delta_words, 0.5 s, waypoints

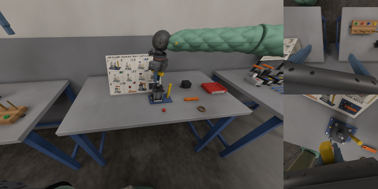R 92 305 500, 0 100 0, 74 0 67, 17. L -598 55 466, 0 100 0, -99 0 10, 110. Base. Camera 502, 0 65 76, 100 0 0

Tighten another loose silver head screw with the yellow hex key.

R left 2 down 1 cw 63 close 16 L right 0 tipaway 0
